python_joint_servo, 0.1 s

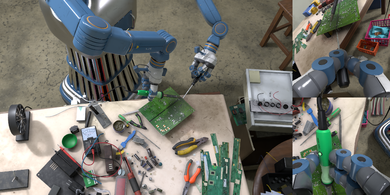R joints 19 71 37 102 -96 82 -63, 467 -155 105, 6 -47 -88, -75 56 -35, 14, tips 0 -46 120, 15 -9 106, -16 -10 107. L joints 48 106 70 60 -46 54 -35, 574 66 42, 14 -88 -46, -88 11 -47, 0, tips 0 15 116, 16 0 115, -16 -17 119. Torso joints 228. Camera 826 -655 1196, -27 37 -89, 78 62 2
right.servo_j([0.338, 1.239, 0.654, 1.780, -1.670, 1.427, -1.094])
right.gripper.move(0.014)
right.move_thumb(0.000, -0.046, 0.120)
right.move_index(0.015, -0.009, 0.106)
right.move_middle(-0.016, -0.010, 0.107)
left.servo_j([0.836, 1.848, 1.223, 1.042, -0.799, 0.940, -0.612])
left.gripper.move(0.000)
left.move_thumb(0.000, 0.015, 0.116)
left.move_index(0.016, 0.000, 0.115)
left.move_middle(-0.016, -0.017, 0.119)
torso.move(0.228)

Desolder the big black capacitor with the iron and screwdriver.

right.servo_j([0.331, 1.242, 0.647, 1.772, -1.664, 1.438, -1.100])
right.gripper.move(0.000)
right.move_thumb(0.000, -0.030, 0.118)
right.move_index(0.015, -0.018, 0.094)
right.move_middle(-0.015, -0.010, 0.106)
left.servo_j([0.840, 1.848, 1.221, 1.055, -0.808, 0.928, -0.627])
left.move_thumb(-0.002, 0.007, 0.112)
left.move_index(0.015, 0.002, 0.115)
left.move_middle(-0.010, -0.003, 0.110)
